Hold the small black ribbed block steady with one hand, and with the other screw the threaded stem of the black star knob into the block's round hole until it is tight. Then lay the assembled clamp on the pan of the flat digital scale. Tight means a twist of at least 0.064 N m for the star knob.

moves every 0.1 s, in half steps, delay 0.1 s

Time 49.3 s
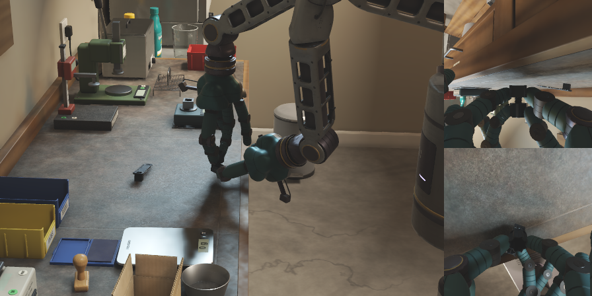C523 R502709728500600500542500591026t500472731i537640726m500525734r463625732e584567674 L510719719440550562428498431019t500525731i537376732m500478734r463375732e556568637

Rt500499500i500501500m500500501
Ri500501500m500501500
Rt500498500m500501499
Rt500497500m500501499
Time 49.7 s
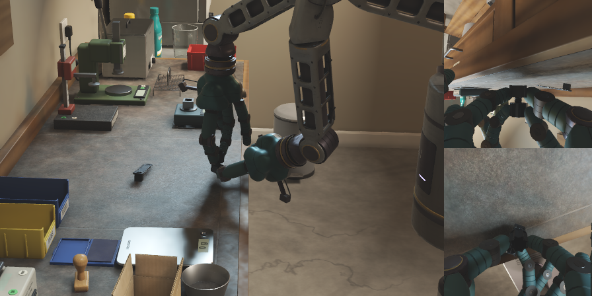C523 R502709728500600500541500591030t500470731i537639726m500528735r463625732e584566674 L510719719440550562428498431019t500525731i537376732m500478734r463375732e556568638

Rt500496500m500502499
Rt500493500i500510493m500507500r500518491 Lt500489496i500501501m500518493r500502501
Ri500519486m500508500r500525486 Lt500494498i500502501m500510497r500503501
Ri500517488m500505500r500524485 Li500501501r500502501
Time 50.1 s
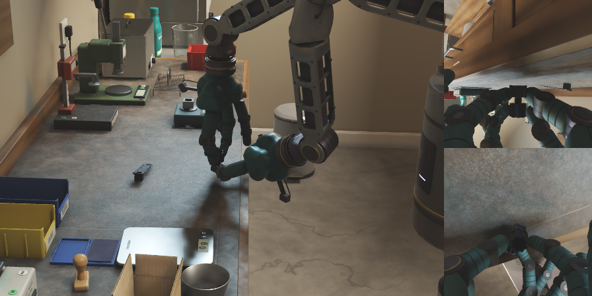C523 R502709728500600500541500591041t500464731i537641725m500534734r463639725e584567674 L510719719440550562428498431020t500525731i537377733m500478734r463377733e556568638

Rm500501500r500519487 Lm500511496r500500499
Ri500517486r500516488 Li500499500r500499499
Ri500513489r500511491
R504496502500480500500i500511490r500505495
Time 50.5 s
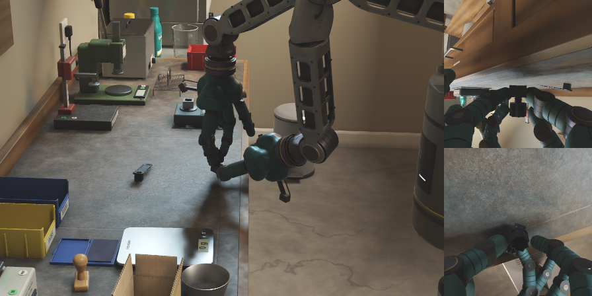C523 R502709728500600500541500591044t500463731i537656714m500535734r463660711e584567674 L510719719440550562428498431020t500526731i537377733m500477734r463377732e556568638

R504496502500448500500i500506494r500504496e491492515
R504494502500420500500i500506494r500505495
R504494502500404500500e488476529
R504492502500398500500i500506494
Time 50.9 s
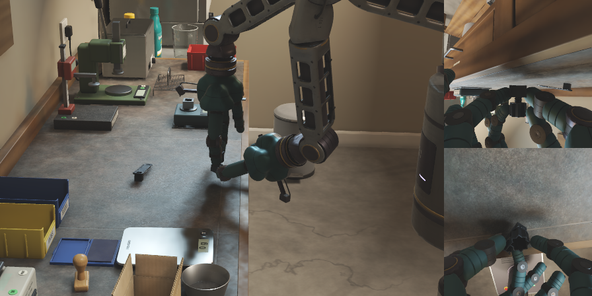C523 R503709728500600500501500600044t500463731i537658712m500535734r463659711e583561677 L510719719440550562428498431020t500526731i537376733m500477734r463377732e556568638

R504494504500396498500i500506494r500506494e487476535
R502494504500394498500e485478537
R502494504500394498500i500507494r500506494
R500494504500394500500i500507494e487474541
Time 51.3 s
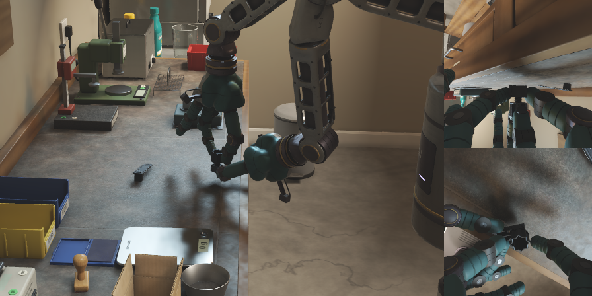C523 R503709729500600500431500573044t500463731i537657713m500535734r463660711e582554685 L510719719440550562428498431020t500526731i537376733m500477734r463377732e556568638

R502496502500394500500
R502496504500392500500e485480545
R500494504500388500500
R500494504502386500500
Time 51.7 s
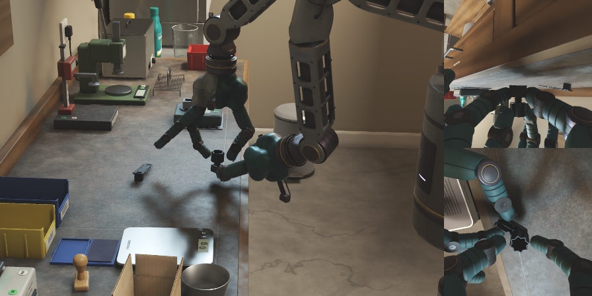C523 R503709729500600500400500502044t500463731i537664707m500535734r463660711e580547695 L510719719440550562428498431020t500526731i537376733m500477734r463377732e556568638

R500496502502384500500e484482555
R500498502502386500500
R500498500500396500500e484490551
R500498500500412500500
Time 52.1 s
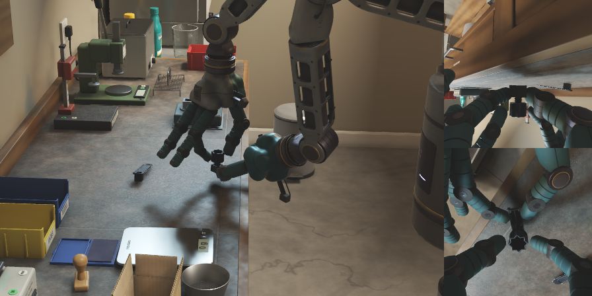C523 R502709729500600500431500427044t500463731i537664707m500535734r463660711e578542707 L510719719440550562428498431020t500526731i537376733m500477734r463377732e556568638

R500496500500444500500
R502496500
hold
hold
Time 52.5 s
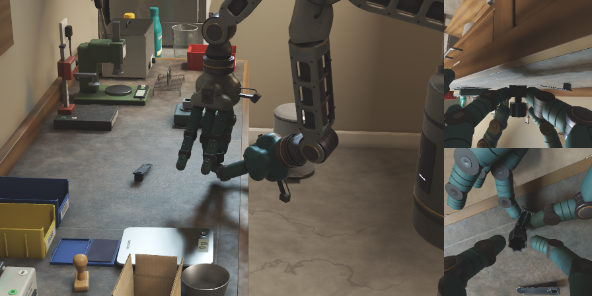C523 R502709729500600500460500408044t500463731i537664707m500535734r463660711e577540711 L510719719440550562428498431020t500526731i537376733m500477734r463377732e556568638

hold
R502498502t500503500m500496500r500505496
Rt500509500m500490500
R502498502t500511500m500488500
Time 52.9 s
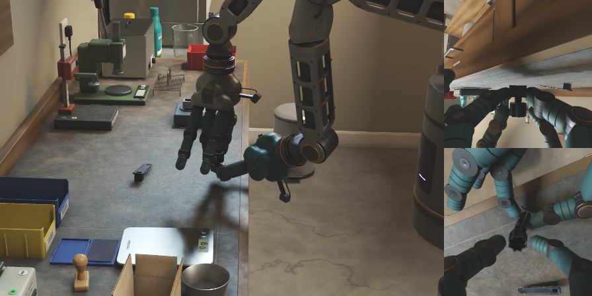C523 R502709729500600500459500409041t500464731i537664707m500533734r463662709e577540711 L510719719440550562428498431020t500526731i537376733m500477734r463377732e556568638

Rt500501500m500498499
Rt500503499i500497502m500494498r500498502
R504498500500504500500t500506497i500492507m500488495r500492507
R504498502500532500500t500510497i500490509m500485495r500490509
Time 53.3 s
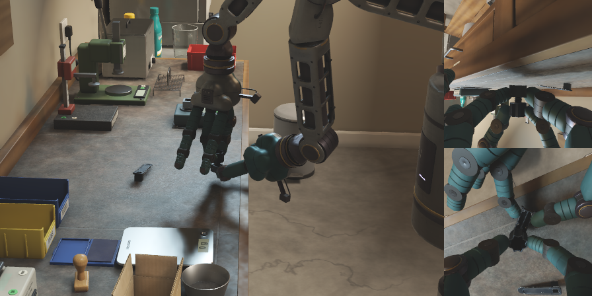C523 R502709730500600500459500409029t500469731i537662709m500527734r463663708e577541711 L510719719440550562428498431020t500526731i537376733m500477734r463377732e556568638

R504498502500566500500i500490508r500489509e501522464
R506498500500594500500i500490508r500489509 Li500500499r500499500
R506498500500610500500i500490507m500486496r500490507e504536438 Lt500494498m500511496
R506498500500616500500i500495504r500493505
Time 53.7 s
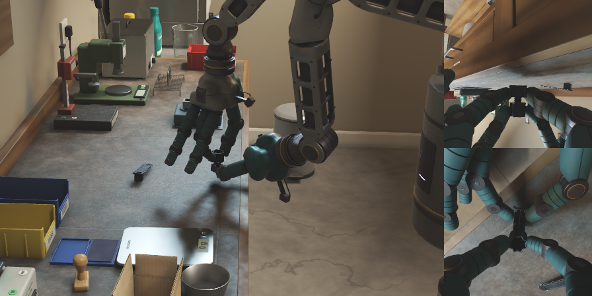C523 R502709730500600500420500440026t500471731i537647721m500525733r463649720e579544702 L510719719440550562427498431020t500526731i537377733m500477734r463376732e556568638

R506498498500616500500i500496503e504544438 Lt500492497i500499500m500513495
R506498498500614500500i500495503m500486495r500495503 Lt500494498i500500501m500511496r500501501
R506500498500612500500i500498501r500498501e504546448 Lm500510496
R504500496498610500500 Lt500492497m500513495r500501500
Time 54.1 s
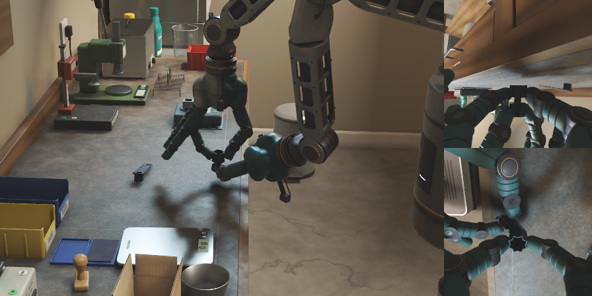C523 R503709729499600500402499520026t500471731i537639726m500526734r463641725e581551690 L510719719440550562427498431020t500526731i537376732m500477734r463376732e556568638

R504500498498606498500r500497502e501548458 Lt500490496i500500499m500517494r500499499
R502498498498606500500 Lt500487495m500520492
R502500496500606500500e503546462 Lt500485494i500499499m500523490
R502500496500604500500 Lt500483494m500527489
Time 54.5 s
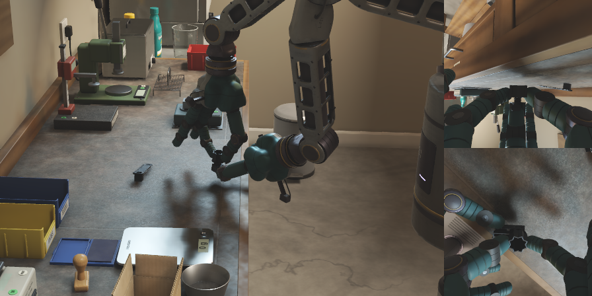C523 R503709729500600500445500584026t500471731i537636728m500525734r463638726e582558681 L510719719440550562428498431019t500525731i537376732m500478734r463376732e556568638

R504500496500602500500e500544472
R502500498498598500500r500501499e500542476
R502500498498590502500
R502500500500574502500r500500499
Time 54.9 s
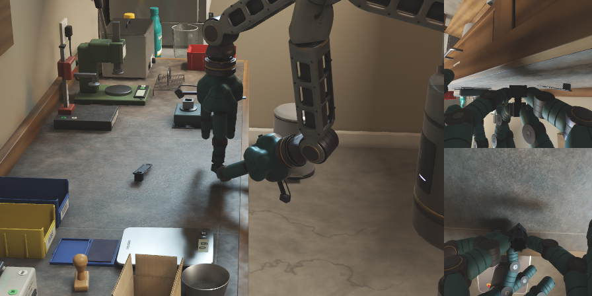C523 R503709728500600500515500599026t500471731i537636728m500526734r463638727e584565675 L510719719440550562428498431019t500525731i537375732m500478734r463376732e556568638

R502500500500542500500r500497501
Rr500495502
Rr500493504 Lt500484494m500525490
Rr500493503
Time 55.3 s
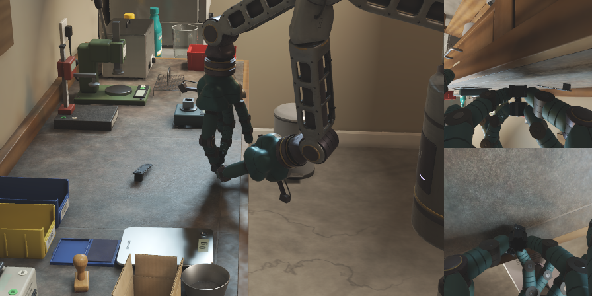C523 R502710728500600500541500591026t500471731i537636728m500526734r463634728e584567674 L510719719440550562428498431019t500525731i537375732m500478734r463376732e556568638

Rt500507498m500487496r500494503
Rt500503499i500502499m500494498r500500499
R504498500t500499500i500501500m500501500r500505498
hold
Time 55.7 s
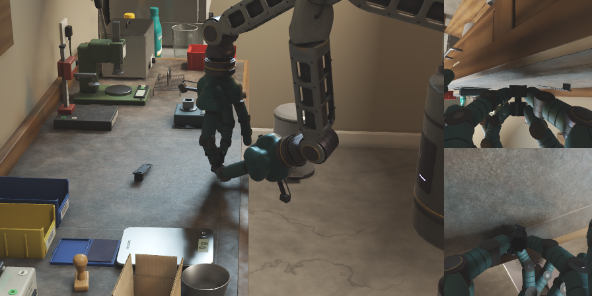C523 R502710728500600500541500591027t500471731i537636728m500526734r463629730e584567674 L510719719440550562428498431019t500525731i537375732m500478734r463376732e556568638

Rt500498500m500501500
Rt500497500i500499501m500501500
Rt500495500i500502499m500504500r500504498
Rt500494501i500515490m500506500r500517489 Lt500488495i500501501m500520492r500501501
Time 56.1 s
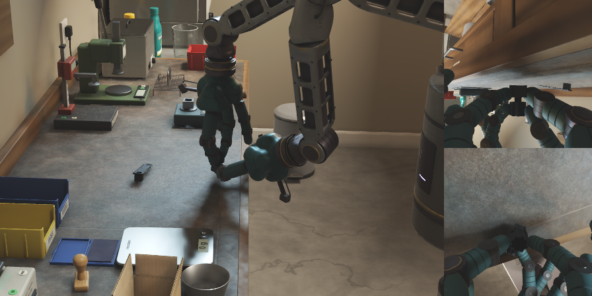C523 R503710728500600500540500591032t500469731i537637728m500529734r463634729e584567674 L510719719440550562428498431019t500525731i537375732m500478734r463376732e556568638

Ri500514491m500507500r500519487 Lt500493497i500503501m500512496r500502501
Ri500519485m500503500r500522484 Lt500494498i500502501m500510497
Rt500498500i500515488r500516488 Li500501500r500501500
Ri500513489r500511491 Li500499500m500511496
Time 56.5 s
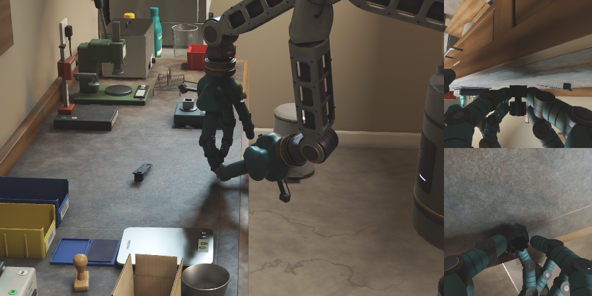C523 R503710728500600500540500592043t500464732i537657713m500535734r463659711e584567674 L510719719440550562428498431020t500526731i537378733m500477734r463377733e556568638

Lr500499500
R502494502500478500500t500499500i500502498e496504504
R504492502500444500500i500505495r500505495
R504490502500416500500r500506494e493482520
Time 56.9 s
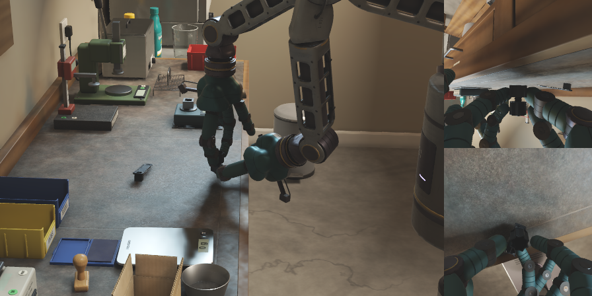C523 R503709728500600500531500595044t500463732i537660711m500535734r463659711e584565675 L510719719440550562428498431020t500526731i537377733m500477734r463376732e556568638

R504490502500404500500e492474526
R502490502500398500500r500506494e490472531
R504492504500396500500i500506495e487472535
R504494504500394498500e487474537
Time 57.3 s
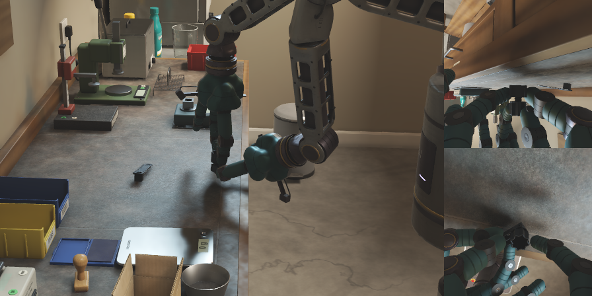C523 R503708728500600500453500588044t500463732i537661709m500535734r463660711e583558681 L510719719440550562428498431020t500526731i537377733m500477734r463376733e556568638

R502494504500394498500i500504496
R500494504500394500500i500500499e485476543
R500494504500394500500i500499501
R502496504500392500500
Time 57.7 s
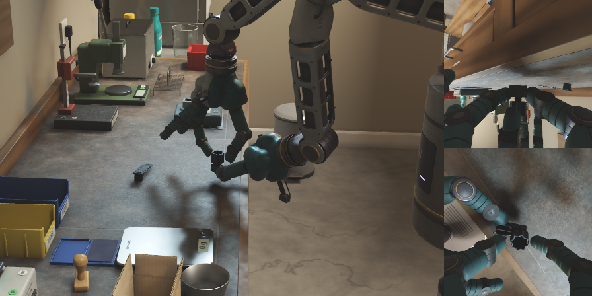C523 R503708729500600500408500539044t500463732i537664706m500535734r463660711e581550689 L510719719440550562428498431020t500526731i537377733m500477734r463376733e556568638

R500496504500388500500e484478551
R500496504502386500500
R500500502502384500500
R500502502502386500500e482486557
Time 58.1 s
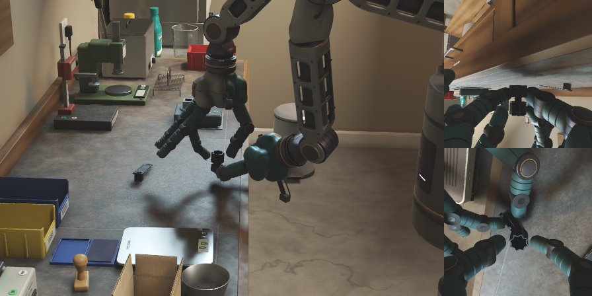C523 R502708729500600500409500459044t500463732i537664707m500535734r463660711e579544701 L510719719440550562428498431020t500526731i537377733m500477734r463376733e556568638

R500502502500398500500
R500500500500414500500e487496541
R500498500500448500500
R502498500
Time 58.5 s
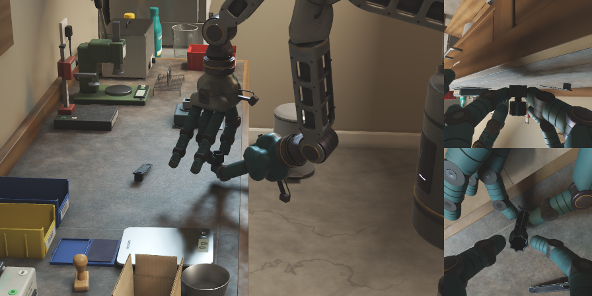C523 R502710730501600500457501410044t500463732i537664707m500535734r463660711e577541710 L510719719440550562428498431020t500526731i537377733m500477734r463376733e556568638

hold
hold
R502496500500502502500
hold
